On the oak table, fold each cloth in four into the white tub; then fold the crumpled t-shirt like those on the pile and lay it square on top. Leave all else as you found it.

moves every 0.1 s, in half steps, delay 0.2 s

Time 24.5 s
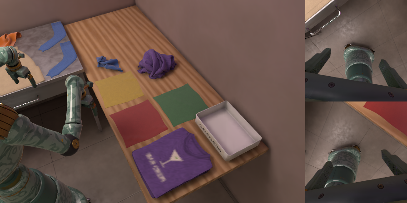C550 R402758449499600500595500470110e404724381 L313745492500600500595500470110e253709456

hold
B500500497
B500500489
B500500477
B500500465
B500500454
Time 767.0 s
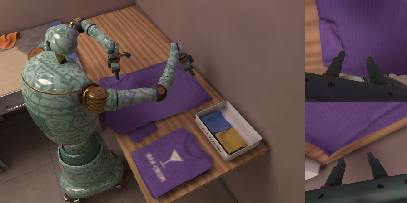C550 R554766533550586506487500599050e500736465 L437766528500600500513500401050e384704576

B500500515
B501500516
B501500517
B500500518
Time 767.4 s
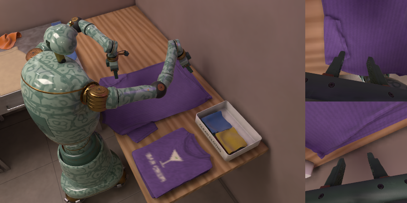C550 R550766541550586508483500599050e500736470 L434766531500600500517500401050e379704577

B500500518
B500501518
B500501518
B500500518
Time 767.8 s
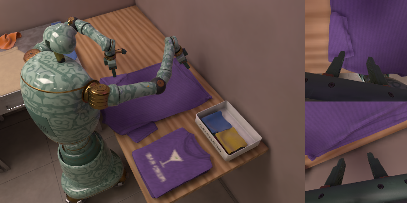C550 R547766549549586511479500598050e499736477 L431766534500600500522500402050e373704578

B500500518
B500500517
B500500517
B500500516
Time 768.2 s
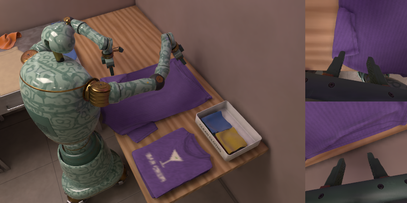C550 R541766560548586514473500596050e498736484 L427766538500600500527500404050e367704578

B500500515
B500500513
B500500512
B500500511
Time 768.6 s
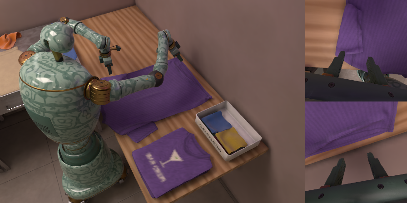C550 R536766568548586516468500595050e496736490 L423766540500600500532500405050e361704578

B500500510
B500501508
B501501507
B501500505
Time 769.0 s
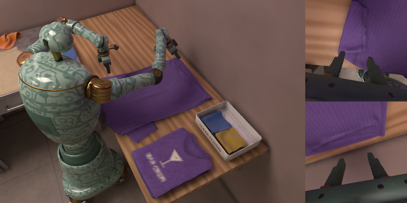C550 R532766573547586517465500594050e495736495 L420766542500600500535500406050e357704578

hold
B500500501
hold
B500500502
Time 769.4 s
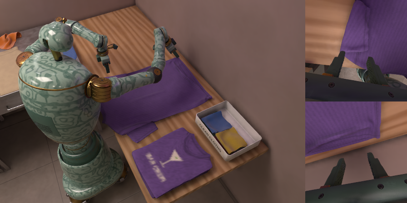C550 R530766576547586518464500593050e495736497 L419766543500600500536500407050e355704578

B500500504
B500500505
B500500506
B500500507
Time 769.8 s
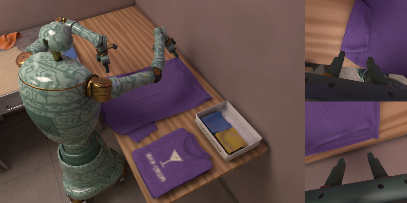C550 R530766577547586518463500593050e494736498 L418766544500600500537500407050e355704578

B500500507
B500500508
B500500509
B500500509
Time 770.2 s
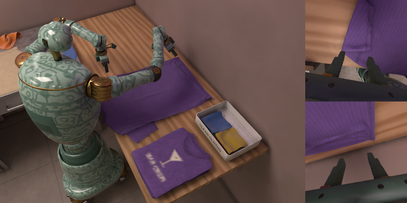C550 R527766580546586519462500592050e494736500 L417766545500600500539500408050e352704577

B500500508
B500500508
B500500507
B500500506
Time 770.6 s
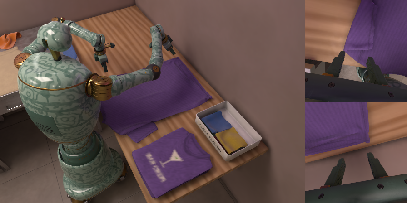C550 R524766584546586520459500591050e493736503 L414766546500600500541500409050e349704577

B500500505
B500500504
B500500503
hold
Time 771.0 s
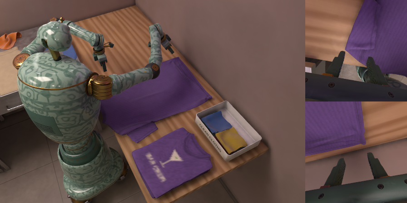C550 R522766587546586521458500591050e492736506 L413766547500600500543500410050e347704577

hold
hold
R507518507502498497496 L494520501500502500500
R516538516503496492492 L489540502500506500497
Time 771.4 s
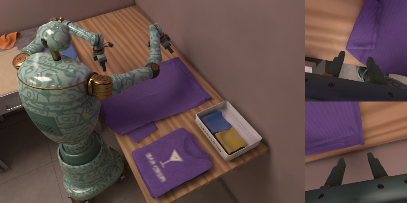C550 R521766588545586521457500590050e491736506 L412766547500600500543500410050e347704577

R518548520504494491500 L489550502500508500500
R518544520506494492497 L489548502500508500500
R518544520506494492500 L489548502500506500500
R518546520504494491496 L486548502500506500497
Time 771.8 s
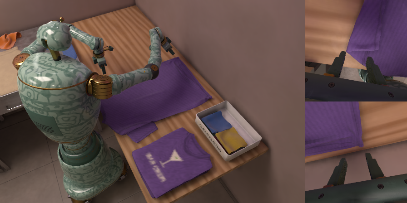C550 R524773591548584524455500589042e490739507 L411773547500600500540500408047e346709578

R518546520504494491500 L488548504500506500500
R516544519506494492500 L489546502500506500500
R515534513 L493536500500504500500
R511524508 L496526499
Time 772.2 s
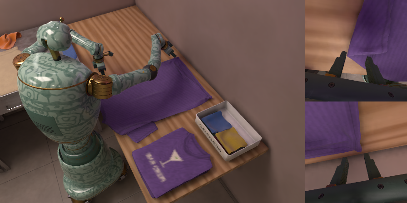C550 R528784596552580529451501587035e488741508 L408785548500600500535500406044e344717579

R508518506 L498520499
R509518504 L498520499e497524500
R509518504 L498520499
R508518506 L500520500
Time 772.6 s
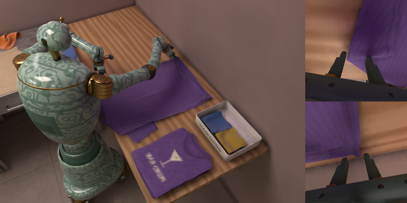C550 R531789598553579530450500587035e486743510 L407791548500600500534500406044e343722579

R508518506 L500520500
R509516504 L498518499
R506510502 L498510499
R502502501
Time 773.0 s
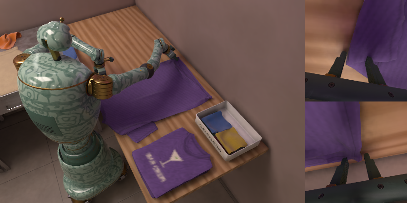C550 R533794599553579530450500587035e484743513 L407795548500600500534500406044e343726579

hold
L498506499
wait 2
R500500500
R500502500
hold
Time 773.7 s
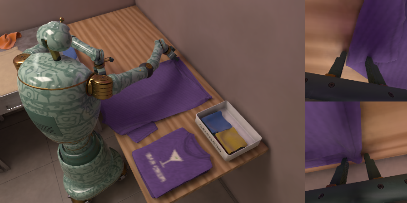C550 R533794599553579531450500587035e482743514 L407795548500600500534500406043e343727579

hold
hold
hold
R500500500
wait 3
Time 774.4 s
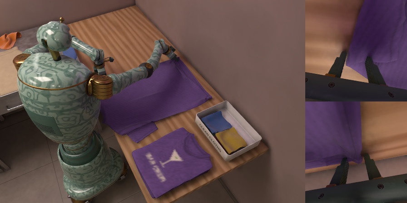C550 R533795599553579531450500587035e482743514 L407795548500600500534500406043e343727579

R500500497500500500495 L500506497500500500494
R501500496500500500490 L501506496500500500488
R503500495 L500506493
R502498497500500500494 L501504496502500501492
R502498497 L500506493
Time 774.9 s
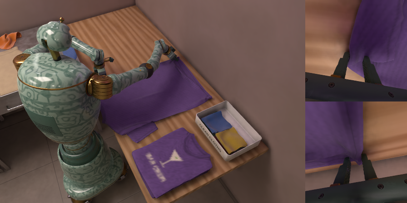C550 R533795599553579531450500587025e482743513 L408796548501600499534499406031e343727579

R501500496500500500495 L501506496502500501494
R501500496 L500506493
R502500497500500500495 L500506493500500503493
R502500497 L500506493
